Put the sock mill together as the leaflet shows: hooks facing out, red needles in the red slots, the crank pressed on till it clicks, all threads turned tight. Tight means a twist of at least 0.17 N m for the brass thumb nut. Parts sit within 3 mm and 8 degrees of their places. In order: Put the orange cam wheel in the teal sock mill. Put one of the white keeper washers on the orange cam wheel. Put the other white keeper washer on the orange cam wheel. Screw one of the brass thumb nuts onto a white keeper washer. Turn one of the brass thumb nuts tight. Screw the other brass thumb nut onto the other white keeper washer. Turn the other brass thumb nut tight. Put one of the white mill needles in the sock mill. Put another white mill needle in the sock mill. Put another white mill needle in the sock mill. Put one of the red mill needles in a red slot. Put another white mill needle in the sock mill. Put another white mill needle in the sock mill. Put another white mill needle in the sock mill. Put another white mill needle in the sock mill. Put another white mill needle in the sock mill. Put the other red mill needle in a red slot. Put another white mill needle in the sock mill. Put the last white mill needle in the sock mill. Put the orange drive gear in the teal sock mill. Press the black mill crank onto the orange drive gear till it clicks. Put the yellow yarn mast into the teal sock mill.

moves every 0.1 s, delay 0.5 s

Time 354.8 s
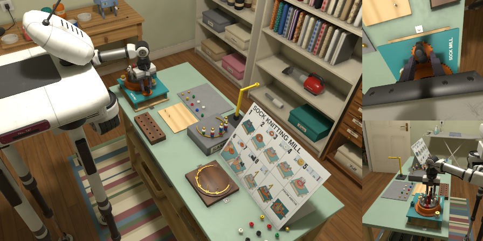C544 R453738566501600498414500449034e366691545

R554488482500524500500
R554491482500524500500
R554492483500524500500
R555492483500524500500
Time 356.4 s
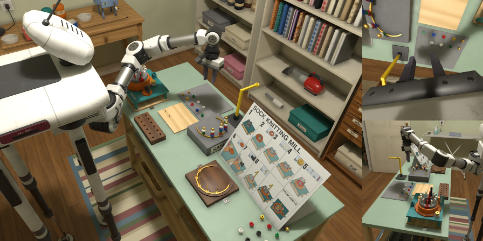C544 R536708540498600497422500563034e453677553

R524514495
R511515499
R503511501
hold
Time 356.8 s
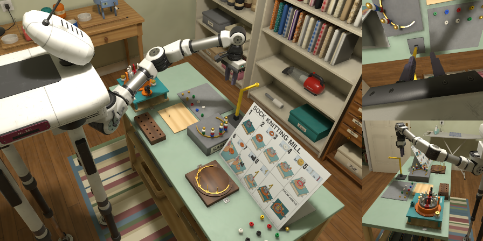C544 R560705534496600497445500583034e477676537

hold
hold
R500505500
R500511500
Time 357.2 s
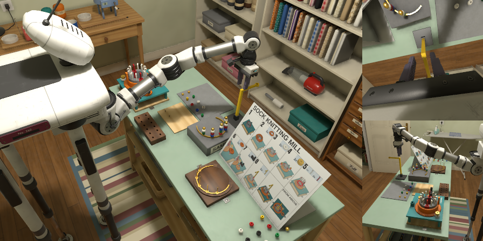C544 R572710530497600497450501586034e488679526

R500518501
R500521501
R500520501
R500517500
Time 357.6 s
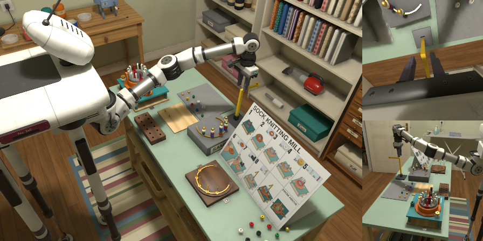C544 R572712531497600497449501586034e488679527

R500511500
R500506500
hold
hold
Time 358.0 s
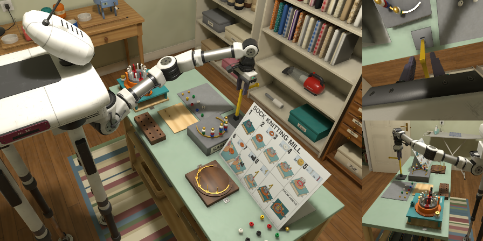C544 R572719531497600497449501586034e486683530

hold
R500500500501500500473
hold
R500500500500500500500
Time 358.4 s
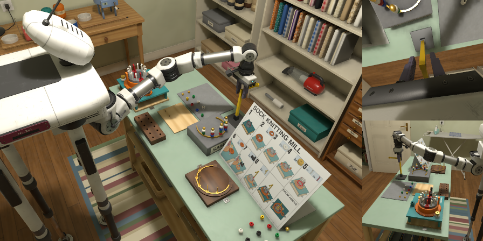C544 R572724531497600497449501586034e486685532

hold
hold
hold
hold
hold
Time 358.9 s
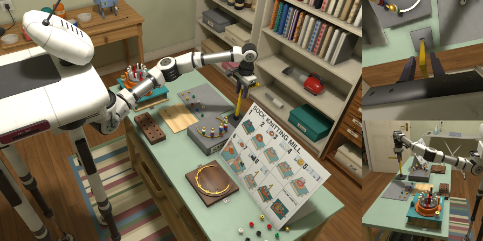C544 R572724531497600498449500586034e486685532

R500494500
R500483500
R497474501
R492469504500499500500
R481472512500494500500
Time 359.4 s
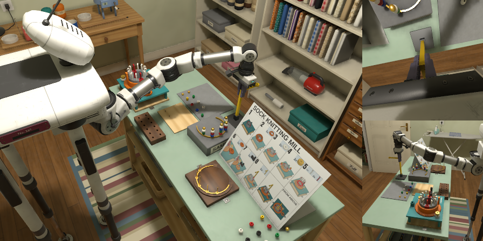C544 R572724531497600498449500586011e486685532

R467480523500486500500
R458487529500479500500
R457491529500472500500
R459493526500466500500
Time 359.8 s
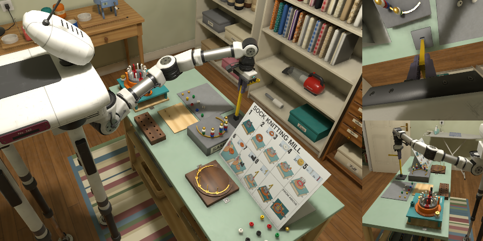C544 R571716531497600498449501586011e486682530

R461495526500463500500
R462495526500462500500
R462494525500462500500
R462494525500462500500e460491513
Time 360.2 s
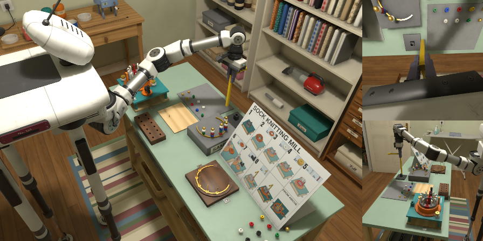C544 R556707541498600498430500572011e475677540

R462494526500463500500e461488509
R462494526500463500500e462490507
R462494526500462501500
R462493525500462501500
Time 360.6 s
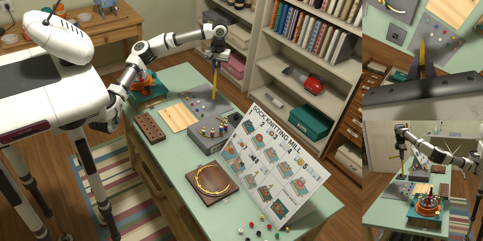C544 R540705552500600498403500524011e457675550

R462494525500462500500
R462494525500462500500
R462493526500463500500
R462493526500463500500
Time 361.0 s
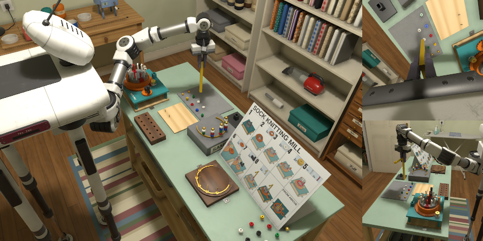C544 R523702563501600498405500469011e439671555

R462494525500462501500
R462494525500462501500
R462494525500462501500e475503499
R461494526500463501500e477513504
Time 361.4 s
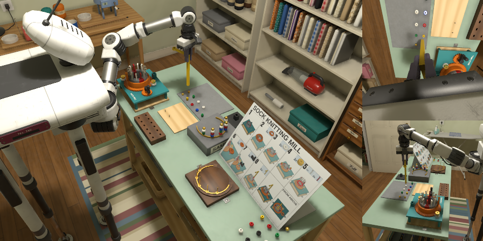C544 R506700573501600498437500423011e424667555

R460495527500464501500e478512502
R459494527500468501500e478507498
R457494527500474500500e479507499
R461500525500482500500e481508499
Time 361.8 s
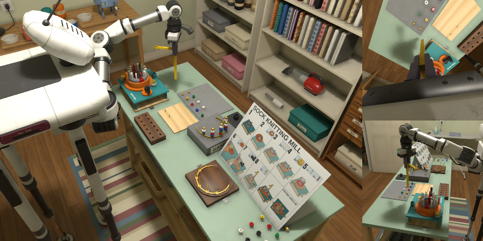C544 R490697584501600499488499401011e411664553

R470509520500490501500e483504496
R482515513500496501500e487502496
R493515505e491504499
R499512501
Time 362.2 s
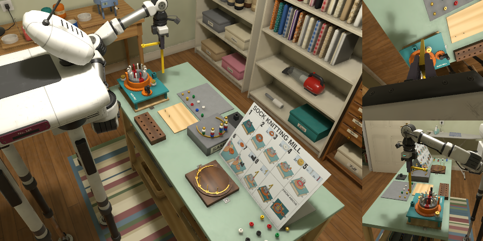C544 R472694595501600499538499407011e401668553

hold
hold
hold
hold
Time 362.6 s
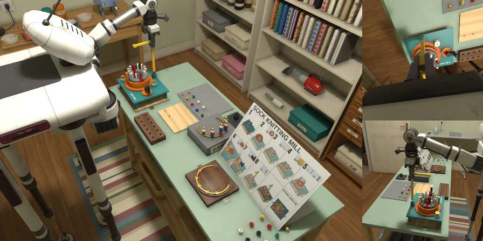C544 R461698603500600499550499413011e394670552

R500501500
R500502499
R500504499
R500505500
R500508501
R500511500
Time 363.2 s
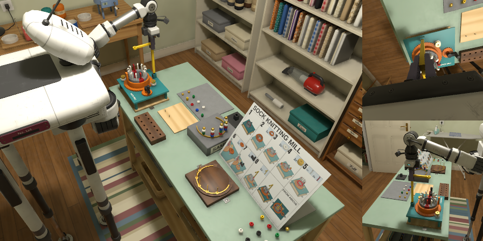C544 R461701603500600499550499413011e393671553

R500512500
R500511500
R500509500
R500507500
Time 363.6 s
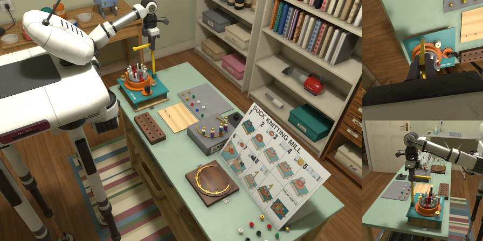C544 R461702602500600499550499413011e392672553

R500504500
hold
hold
R500500500500500500521
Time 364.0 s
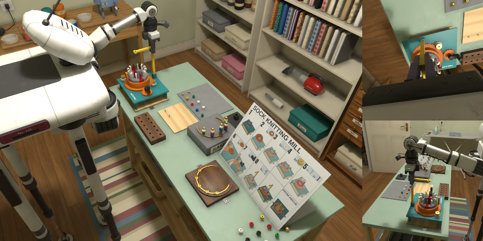C544 R461707603500600499550499413011e391674553

hold
hold
hold
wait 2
R500498500
